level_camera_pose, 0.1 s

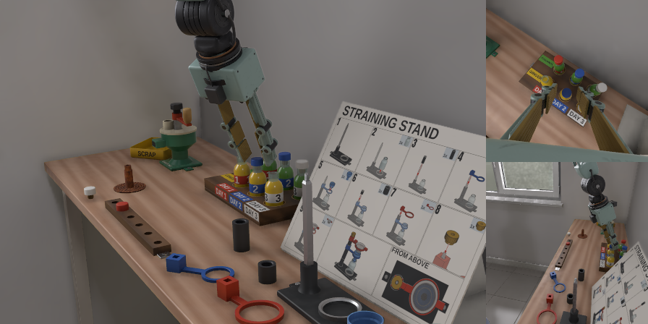R 8 426 1528, 25 91 34, 80 0 -60, 55. Base. Camera 554, -1 28 96, 100 5 0
R502607632525591534580500440055 B500500500

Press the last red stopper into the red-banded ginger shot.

R502606632525591534580500440055
